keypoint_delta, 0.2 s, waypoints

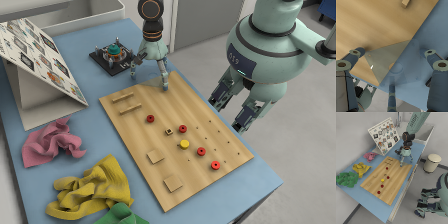R -15 587 650, 6 99 -9, -52 11 85, 129, tips 0 -73 146, 62 37 146, -62 36 146. Base. Camera 606, 4 77 64, 100 -6 0

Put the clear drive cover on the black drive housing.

R500500500491501515509498485t500509502i488492503m512493503
